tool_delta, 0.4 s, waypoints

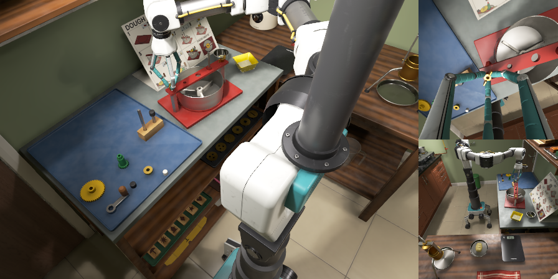R -175 685 827, -1 100 -2, 99 0 -16, 12, tips 0 -13 199, 10 6 199, -12 6 199. Base. Camera 1677, -4 78 63, 100 5 0

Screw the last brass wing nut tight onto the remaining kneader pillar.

R501500505500500500488t499512496i489492496m514488494 B500500500
